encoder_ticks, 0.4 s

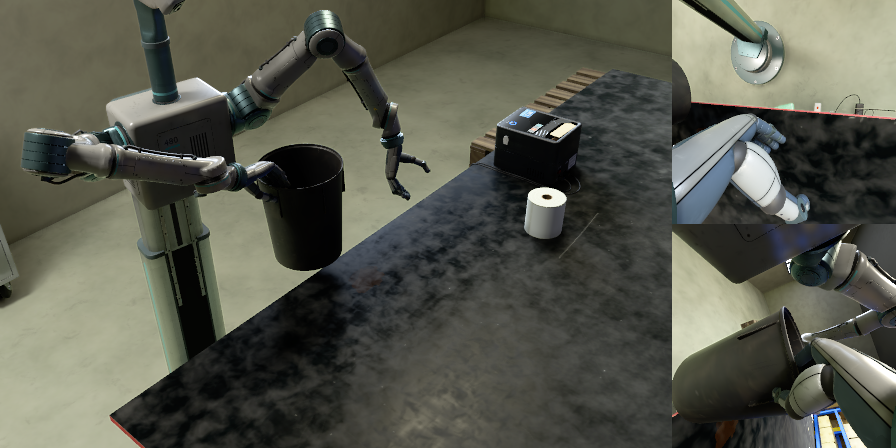R joints 128 33 59 131 7 -17 -109, 310 130 1064, 23 50 -83, -58 76 30, 0, tips 16 41 121, 21 59 122, 4 51 121, -12 54 119, -28 64 107. L joints 146 26 -62 117 -115 38 -81, 281 607 910, 55 57 -61, 22 61 77, 77, tips 15 -2 122, 21 -94 122, 4 -94 123, -13 -94 119, -28 -93 103. Torso joints 839. Camera 1650 -589 1990, -69 46 -56, 58 81 -5
3503,2421,2714,3536,2131,1849,813,0,16,41,121,21,59,122,4,51,121,-12,54,119,-28,64,107,3708,2347,1346,3377,735,2481,1123,77,15,-2,122,21,-94,122,4,-94,123,-13,-94,119,-28,-93,103,839

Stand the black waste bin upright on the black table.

3477,2452,2667,3399,2151,1749,819,0,18,71,103,21,54,121,5,37,112,-11,45,115,-28,64,107,3709,2347,1346,3378,736,2480,1123,77,15,-2,122,21,-94,122,4,-94,123,-13,-94,119,-28,-94,103,839
